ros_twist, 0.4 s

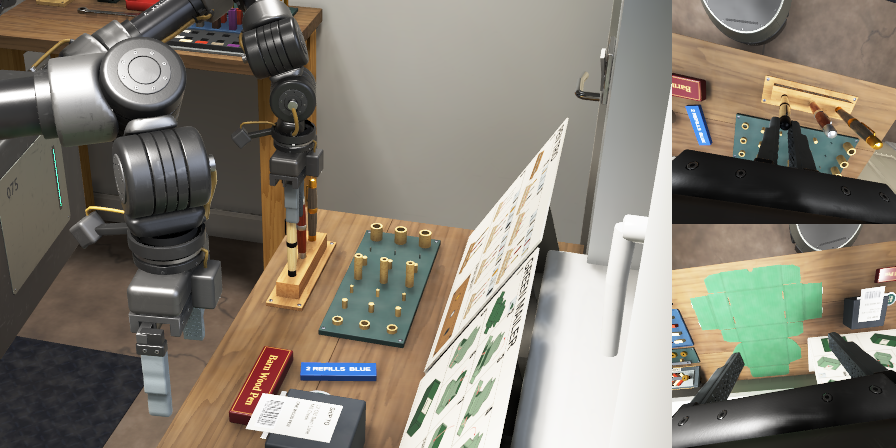R 458 -425 382, 0 0 -100, 0 100 0, 110. L 445 278 159, 0 -1 -100, 12 99 -1, 13. Base. Camera 726 -1231 1022, -12 86 -50, 99 14 1

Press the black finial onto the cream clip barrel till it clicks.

right_twist: {linear: {x: 0.000, y: 0.000, z: 0.000}, angular: {x: 0.00, y: 0.00, z: 0.00}}
right_gripper: {position: 0.110}
left_twist: {linear: {x: 0.000, y: -0.001, z: 0.005}, angular: {x: 0.00, y: 0.00, z: 0.00}}
left_gripper: {position: 0.000}
cmd_vel: {linear: {x: 0.000, y: 0.000}, angular: {z: 0.000}}
